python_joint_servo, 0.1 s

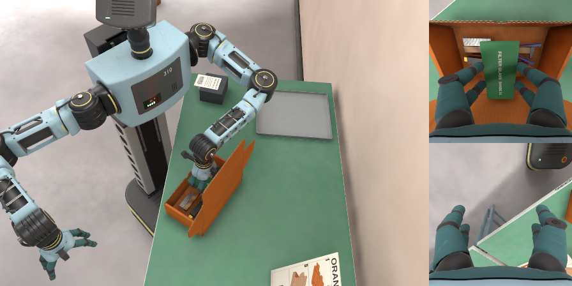R joints 95 105 -88 109 91 -97 -86, 330 -519 241, 0 0 -100, 0 100 0, 112, tips 19 -66 131, 19 66 131, -19 66 131, -19 -66 131. L joints 80 12 -94 100 79 -86 12, 373 -42 130, -1 0 -100, -22 97 0, 50, tips 19 32 130, 19 -34 131, -19 -34 131, -19 33 131. Torso joints 741. Base. Camera 826 -413 1220, -42 39 -82, 69 73 0
right.servo_j([1.653, 1.841, -1.532, 1.904, 1.587, -1.689, -1.508])
right.gripper.move(0.112)
right.move_thumb(0.019, -0.066, 0.131)
right.move_index(0.019, 0.066, 0.131)
right.move_middle(-0.019, 0.066, 0.131)
right.move_ring(-0.019, -0.066, 0.131)
left.servo_j([1.388, 0.204, -1.637, 1.745, 1.381, -1.495, 0.208])
left.gripper.move(0.050)
left.move_thumb(0.019, 0.032, 0.130)
left.move_index(0.019, -0.034, 0.131)
left.move_middle(-0.019, -0.034, 0.131)
left.move_ring(-0.019, 0.033, 0.131)
torso.move(0.741)
base.move(0.000, 0.000, 0.000)

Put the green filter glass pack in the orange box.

right.move_thumb(0.019, -0.065, 0.131)
left.servo_j([1.337, 0.195, -1.682, 1.698, 1.327, -1.442, 0.185])
left.gripper.move(0.035)
left.move_thumb(0.019, 0.023, 0.129)
left.move_index(0.019, -0.019, 0.129)
left.move_middle(-0.019, -0.018, 0.128)
left.move_ring(-0.019, 0.019, 0.128)
